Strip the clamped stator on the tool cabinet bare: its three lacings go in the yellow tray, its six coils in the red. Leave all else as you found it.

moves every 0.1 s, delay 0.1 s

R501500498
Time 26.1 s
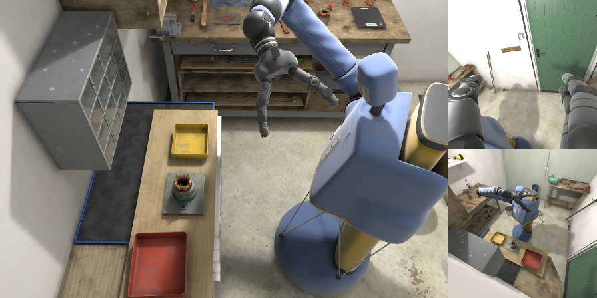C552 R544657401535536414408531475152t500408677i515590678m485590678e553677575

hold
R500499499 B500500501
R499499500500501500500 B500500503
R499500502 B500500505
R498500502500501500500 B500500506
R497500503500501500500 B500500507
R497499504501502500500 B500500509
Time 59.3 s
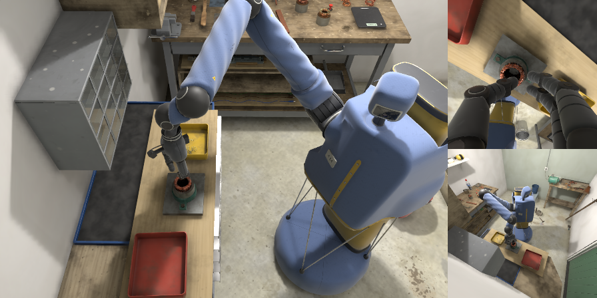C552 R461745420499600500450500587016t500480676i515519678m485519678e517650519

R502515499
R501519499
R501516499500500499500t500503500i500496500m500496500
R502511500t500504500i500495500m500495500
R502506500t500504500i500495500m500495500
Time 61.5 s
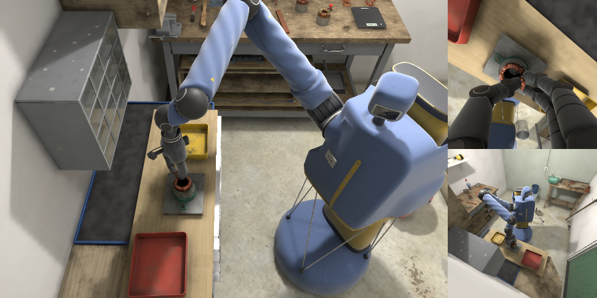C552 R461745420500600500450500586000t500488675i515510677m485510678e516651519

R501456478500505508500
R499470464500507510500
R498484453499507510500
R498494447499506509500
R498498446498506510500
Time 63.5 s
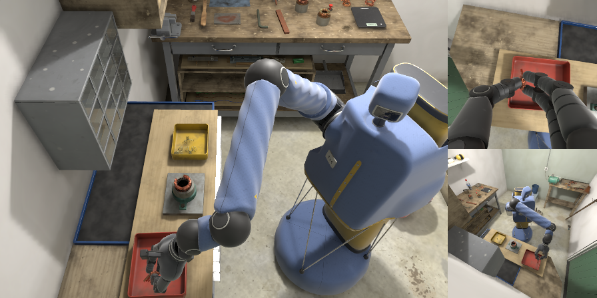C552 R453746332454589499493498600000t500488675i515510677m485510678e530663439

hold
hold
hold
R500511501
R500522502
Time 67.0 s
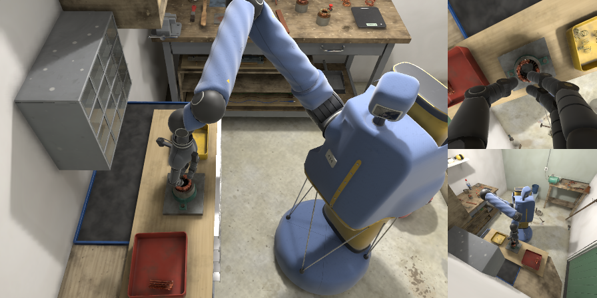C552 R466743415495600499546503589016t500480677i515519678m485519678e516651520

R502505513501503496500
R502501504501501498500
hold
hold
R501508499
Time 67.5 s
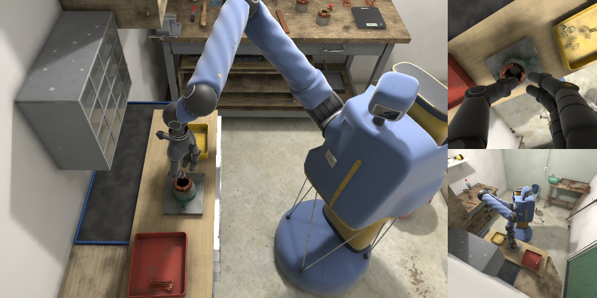C552 R467745420500600500550500587016t500480677i515519678m485519678e514652522

R502517499
R502521499
R502517500t500505500i500497500m500496500
R502511500i500496500m500495500
R502506499t500505500m500495500
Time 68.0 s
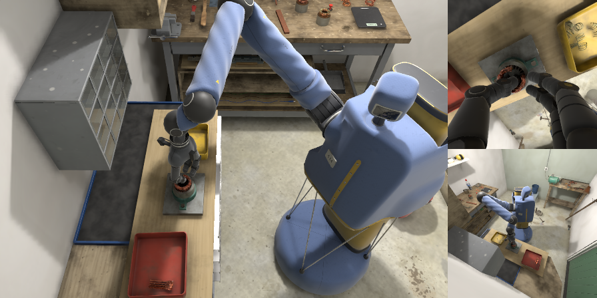C552 R467754420500600500550500587012t500483677i515517678m485517678e510657523

R502502499t500505500i500496500m500495500
R502501499t500505500i500496500m500495500e500500498
Rt500501500i500496501m500494500
Rt500502499i500501500m500498499
R501499500t500512494i500492496m500491495
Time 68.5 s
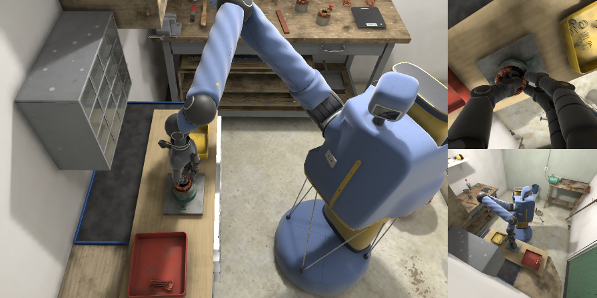C552 R467755420500600500550500587003t500487677i515513678m485512679e510656523

Rt500524488i500484492m500483491
R501497500t500530483i500478489m500476488
hold
R501495500
R502493500
R502492500
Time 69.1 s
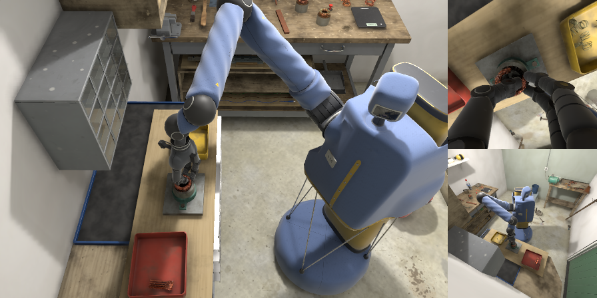C552 R467756420500600500549500587000t500489676i515511677m485511678e510657523

R501490500
R501486499
R501477499
R502465499
R501455497501500501500e523479487
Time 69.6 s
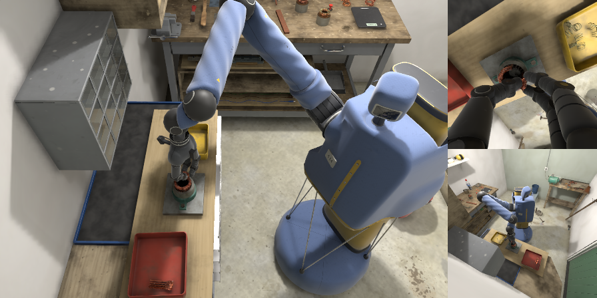C552 R467749420500600500550500587000t500490676i515512677m485511678e513654522

R501452488501503505500e536470477
R500456476500506509500e536473472
R498470462499507511500e521485466
R494485452499507511500
R492496446499507511500
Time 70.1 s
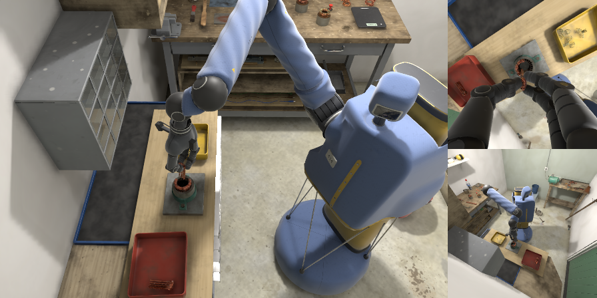C552 R466727411490599500555506583000t500490676i515512677m485511678e528642510

R493500445498507511500
R495500445497507510500
R495499446497507510500
R494499445497507510500e505507451
R494501445496507509500e506509450
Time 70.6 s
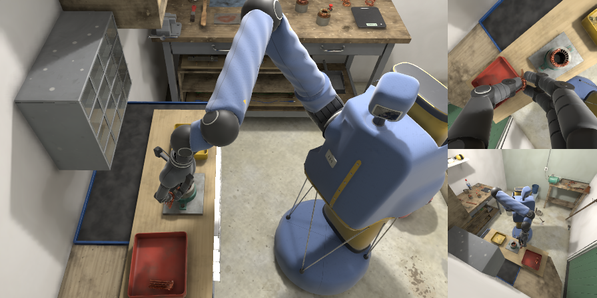C552 R460727379471596500565519574000t500490676i515512677m485511678e530644479

R494503445496507509500
R493507447496507508500
R494515450496507507500
R494526455496506507500
R496536465496506506500
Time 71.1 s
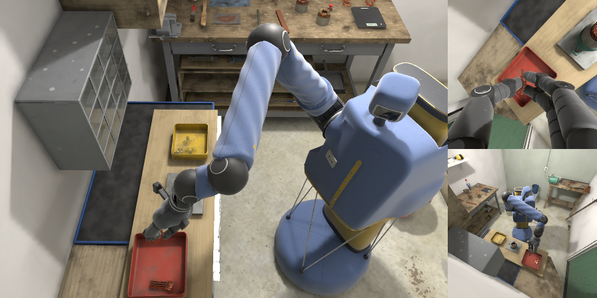C552 R456730354460592500570531564000t500490676i515512677m485511678e532650458

R498541477496506505500
R499538488496505504500
R501530495497503502500e488512496
R502515499e493507498
R502504500
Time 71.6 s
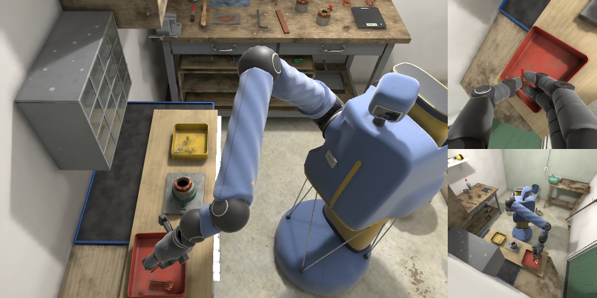C552 R453749342453589499573539555000t500490676i515512677m485511678e526659448

hold
hold
R501511500
R501521500499500501500t500527485
R501523500
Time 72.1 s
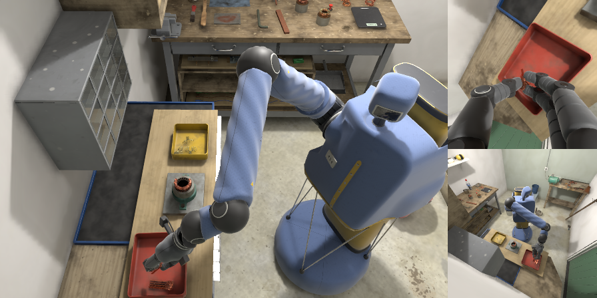C552 R454752342453588498573540555000t500490676i515512677m485511678e524660449

R502517501t500521490i500484493m500482492
R505511500t500507497i500494498m500494498
R507506500t500499500i500501500m500501500
R508504500t500498500i500502500m500502500
R508504500t500497500i500503500m500502500
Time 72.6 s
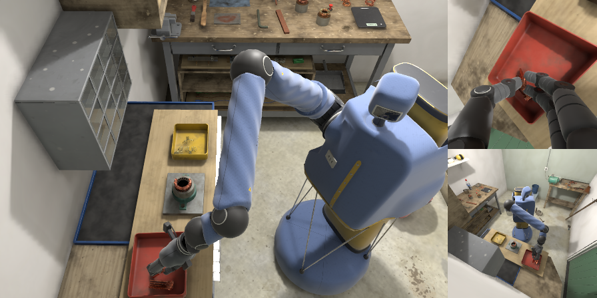C552 R455761343453588498573541555003t500488676i515513678m485513679e521663450

R509503500t500497499i500504499m500503499
R511500500t500494500i500505500m500505499
R514496500
R514491500500501500500i500502501
R510484502500502499500i500500501e507494500
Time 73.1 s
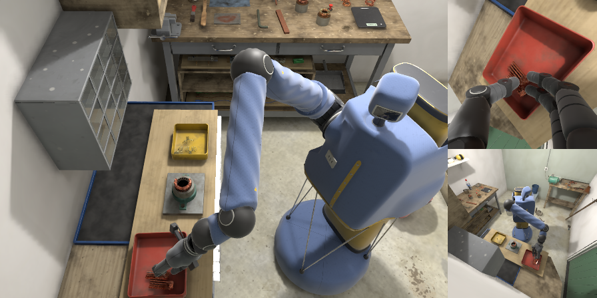C552 R459762343453588498573541555014t500482676i515518677m485518678e521662450

R505476505498504499500e507492504
R503467515497507498500
R504464527496509496500
R505468540496509494500
R506477549496510493500e491486546
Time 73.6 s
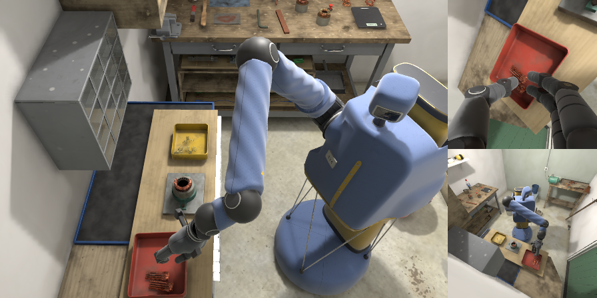C552 R462749349455589498579541546016t500481676i515518678m485519678e524656458

R506486554496511492500e498483548
R506492556497511490500e496487550
R507496556498511489500e488496550
R506499556498511488500e482503550
R506499556498511487500e483506550
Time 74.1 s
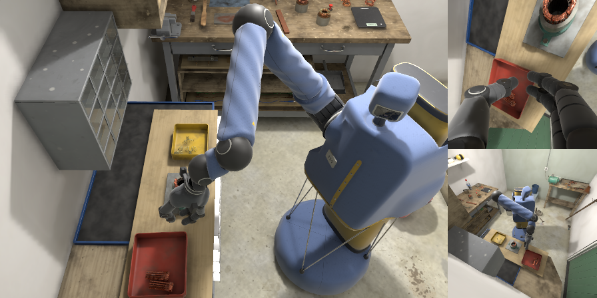C552 R466742377469595498591531527016t500481676i515518678m485519678e521648486

R506499556499511487500e486505548
R506500555500511487500e497499542
R506501551501511486500e499500538
R506504541501509488500e494506529
R503509529501507490500e490509520
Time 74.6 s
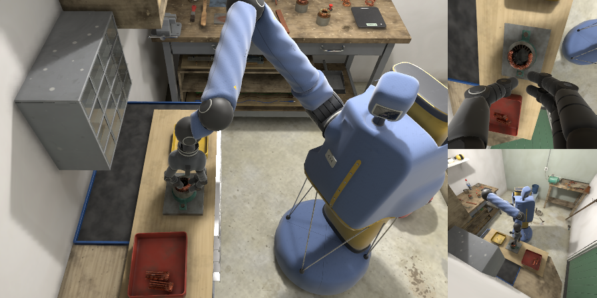C552 R469743407490600499599510507016t500481676i515518678m485519678e518649512

R502507515501504494500e492507508
hold
hold
R502499499
hold
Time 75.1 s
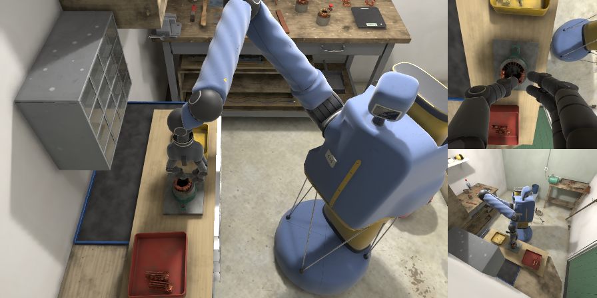C552 R470745415500600500600500500016t500481676i515518678m485519678e515651518

hold
R501499500
R501499500
hold
hold
R501507499
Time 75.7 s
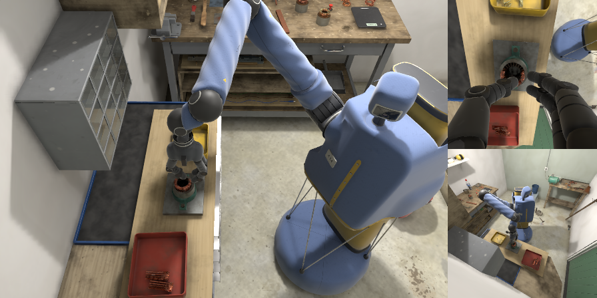C552 R470746415500600500600500500016t500481676i515518678m485519678e515651518

R501516499
R501519500
R501515500t500504500i500495500m500497500
R502510500m500496500
R503506499t500504501i500495500
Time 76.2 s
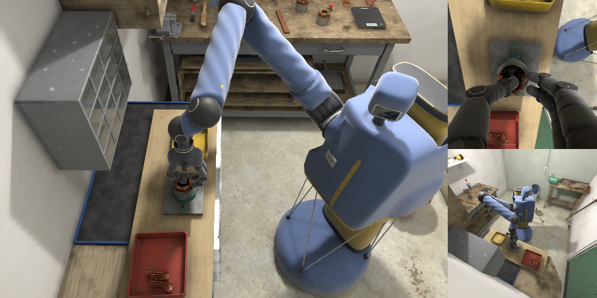C552 R470754415500600500600500500012t500482676i515516678m485518678e511655519

R502503499t500504500i500494499m500496500
Rt500505500i500495500m500496501
Rt500500499i500498500m500496501
Ri500500499m500495500
Ri500500499m500494499
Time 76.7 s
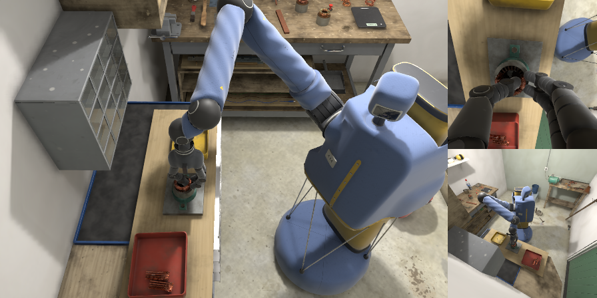C552 R470755415500600500600500500005t500485677i515512679m485512679e510656519

Rt500513495i500490496m500492496
R501498500t500522491i500483493m500486493
R501497500t500522490i500482493m500485492
R502496500
R502495500t500523488i500480491m500482491
R502493500t500525487i500478490m500480490
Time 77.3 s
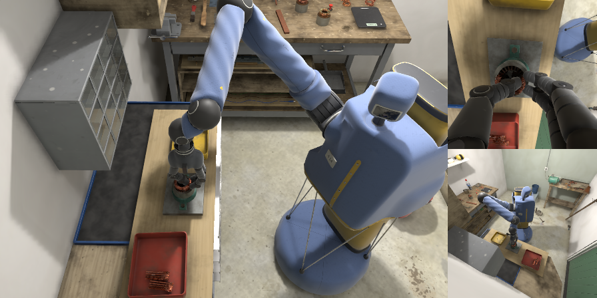C552 R470755415500600500600500500000t500488676i515511678m485511678e510656519

R502491499t500528484i500476488m500478488
R502483499e508492495
R501477499t500523488i500480491m500482491
R501465499t500519491i500483493m500485493
R501456498501500501500
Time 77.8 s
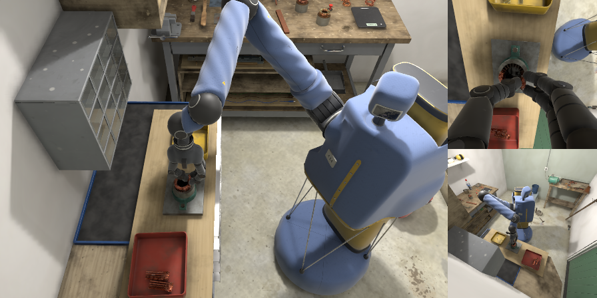C552 R470747415500600500600500500000t500488676i515510678m485511678e514653519

R500453489500503505500t500521490i500482492m500483492
R498456478500506510500t500524488i500480490m500481491e524481477
R494469464499508512500t500526486i500477489m500479490e519486466
R491484453499509512500t500527485i500476488m500477489
R489496448498509512500
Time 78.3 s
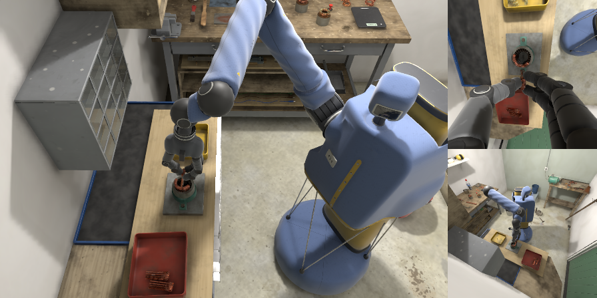C552 R468727404487599499599513491000t500488676i515510678m485511678e525643508

R489499447497508512500
R490499448497508512500
R490500448497508511500e504506451
R490503446496508510500e504509451
R489508447496508510500
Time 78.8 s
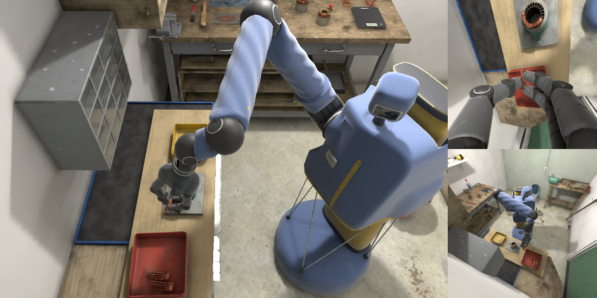C552 R460727376468595500592531475000t500489676i515510678m485510678e528644483

R489517452496508509500
R490526457495507508500
R493535467495507507500
R496541478495507506500e485519481
R499538488496505504500
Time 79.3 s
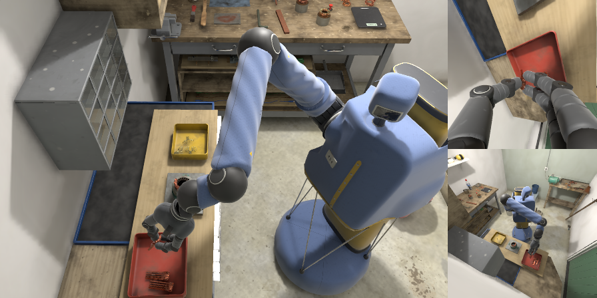C552 R453742353455589499581541459000t500489676i515510678m485510678e524655459

R501529495497504502500
R502516498498502501500
Rt500522489i500480490m500481491
R502500500t500519491i500483492m500484493
hold
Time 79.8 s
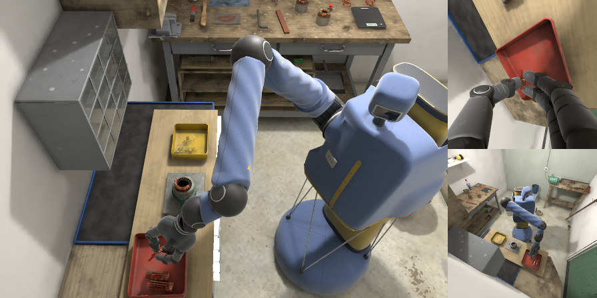C552 R453750352453588498579541455000t500488676i515510678m485511678e521658459

R501502500
R502511500
R502521500
R502522500
R503518500t500514493i500487494m500488494
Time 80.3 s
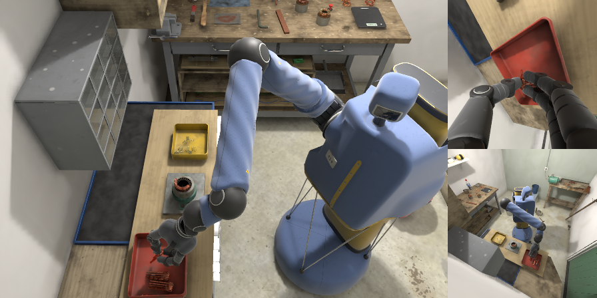C552 R453758352453588498579541455000t500488676i515510678m485511678e518660459

R505511500t500505498i500495498m500496498e496504498
R507506500t500499500i500501500m500501500
R508504500t500498500i500502500m500502500
R508504500t500497500i500503500m500503500
R509503501t500496500i500503500m500504500
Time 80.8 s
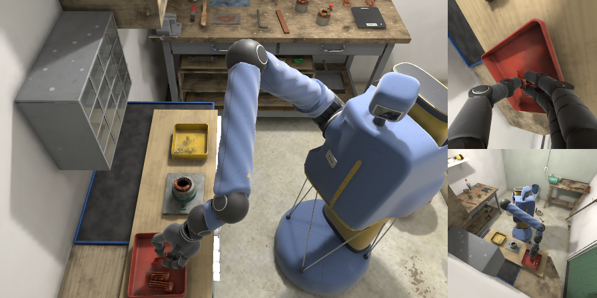C552 R456762352453588498579541455006t500485676i515514679m485514678e517661458

R511500501t500494500i500506499m500505500
R514496500t500496500i500504499
R514492500
R510484501499502499500i500501500
R505476504498505498500
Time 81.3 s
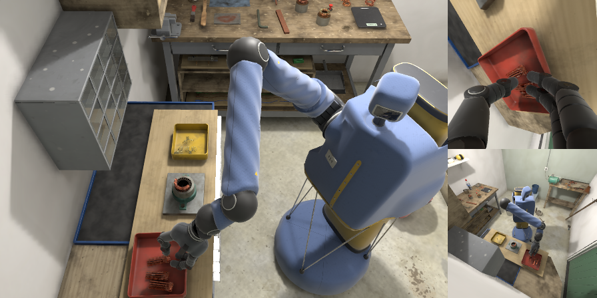C552 R461761352453588498579541454016t500480676i515518678m485518678e518660459

R502467514496508497500e504490515
R503463525495510495500e505486525
R504467538495511493500e508481535
R505476547496512491500e502484542
R505485553496513489500e491492547
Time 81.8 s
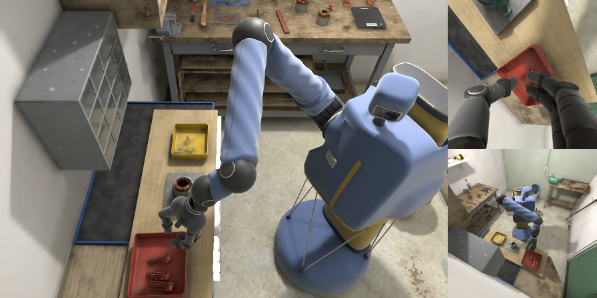C552 R463744368462592498572528437016t500480676i515518678m485519678e522650477

R504493554497513488500
R504497554498513486500e484504546
R504499554499513485500e494499543
R505499552499513485500e496499539
R505500548500512485500e491505535
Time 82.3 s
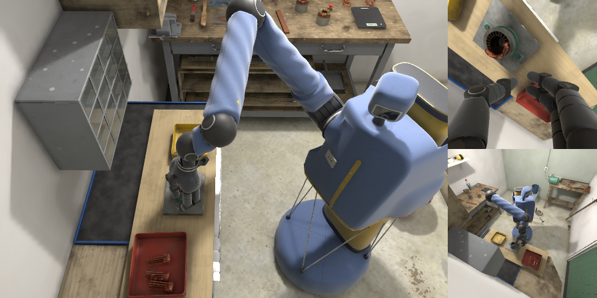C552 R465742394482598499561510421016t500480676i515518678m485519678e518649498

R503505539501510487500e486510526
R502509528501508489500e486511517
R502507514501504493500
hold
hold
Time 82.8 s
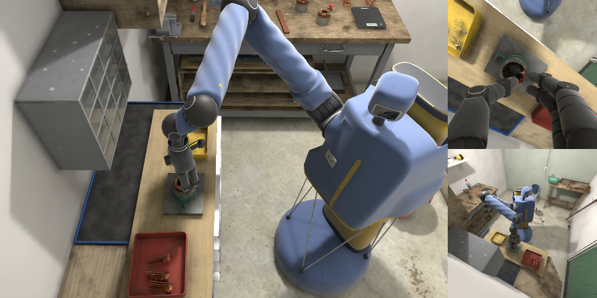C552 R467745410500600499551499414016t500480676i515518678m485519678e513652513

hold
hold
hold
R501508500
R501516499
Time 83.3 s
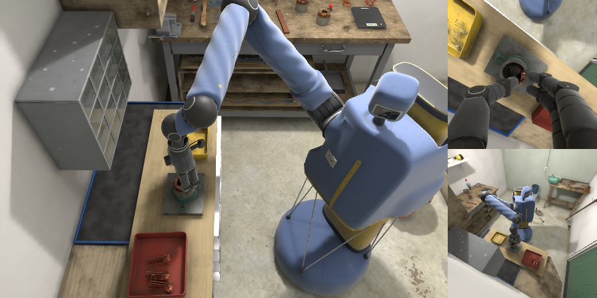C552 R467746410500600500551500414016t500480676i515518678m485519678e513652513

R501520499501501500500
R502517500t500503501i500497501m500496500
R502512500t500504501i500496501m500495500
R502506500t500504500i500495500m500495500
R501502500t500506500i500494500m500495500
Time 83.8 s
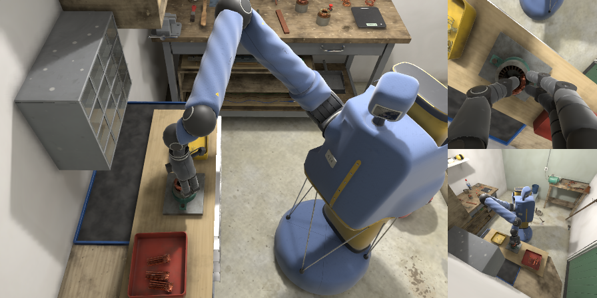C552 R467755410500600501550501413010t500483677i515516679m485515678e509656513

Rt500506500i500494500m500495500
Rt500505500i500494500m500498500
Rt500505497i500494497m500495497
Rt500516491i500486493m500486493
Rt500526484i500478488m500478489
Rt500528484i500477488m500477489
